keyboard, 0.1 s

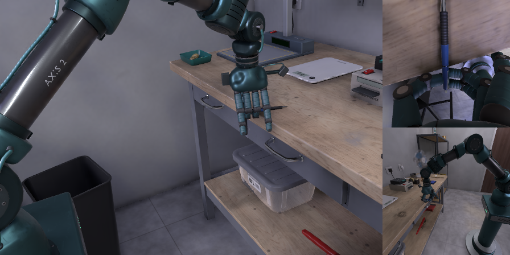R 114 434 932, 0 100 4, 7 4 -100, 3, tips 0 -13 127, 35 82 143, 12 9 130, -12 9 130, -35 89 140. Camera 1280, -5 44 90, 99 11 0

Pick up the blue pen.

> x3 index 0 -2 1 little 0 1 -1
